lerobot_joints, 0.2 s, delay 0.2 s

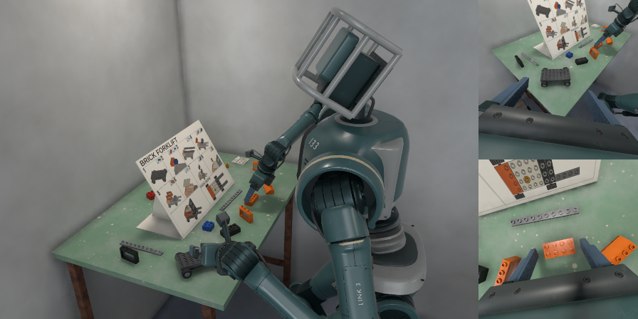R joints 71 77 -104 132 -142 62 79, 376 -310 39, 42 -6 -90, -15 -99 0, 82. L joints -22 34 24 142 -98 71 -48, 336 206 172, 51 -70 -49, -85 -48 -20, 110. Torso joints 318. Base. Camera 40 964 802, 26 -87 -43, -96 -28 -3
{"right_j1.pos": 71.1, "right_j2.pos": 77.3, "right_j3.pos": -103.6, "right_j4.pos": 131.5, "right_j5.pos": -142.1, "right_j6.pos": 62.1, "right_j7.pos": 79.2, "right_grip.pos": 74, "left_j1.pos": -22.3, "left_j2.pos": 33.7, "left_j3.pos": 23.9, "left_j4.pos": 141.6, "left_j5.pos": -98.3, "left_j6.pos": 71.0, "left_j7.pos": -47.8, "left_grip.pos": 100, "t1.pos": 317.6, "forward.pos": 0.0, "left.pos": 0.0, "turn_left.pos": 0.0}

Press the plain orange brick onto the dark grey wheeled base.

{"right_j1.pos": 68.7, "right_j2.pos": 75.7, "right_j3.pos": -104.4, "right_j4.pos": 129.6, "right_j5.pos": -145.2, "right_j6.pos": 60.7, "right_j7.pos": 81.4, "right_grip.pos": 64, "left_j1.pos": -22.3, "left_j2.pos": 33.7, "left_j3.pos": 23.9, "left_j4.pos": 141.5, "left_j5.pos": -98.3, "left_j6.pos": 71.0, "left_j7.pos": -47.8, "left_grip.pos": 100, "t1.pos": 317.6, "forward.pos": 0.1, "left.pos": -0.2, "turn_left.pos": 0.0}
